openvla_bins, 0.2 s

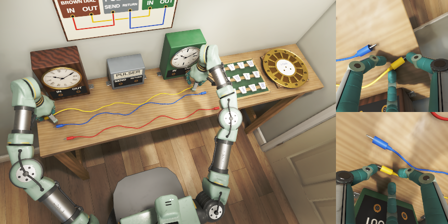R 128 -137 1163, -18 44 88, -93 21 -30, 38, tips 0 -39 146, 18 11 146, -19 10 146. L -518 19 1004, -11 41 91, -94 26 -23, 39, tips 0 39 146, 19 -11 146, -19 -10 146. Base. Camera 995, 14 -43 -89

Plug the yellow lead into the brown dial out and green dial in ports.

128 128 128 128 128 128 69 128 128 128 128 128 128 128 128 128 128 128 128 128 128 128 69 128 128 129 128 128 128 128 128 128 128 128 128
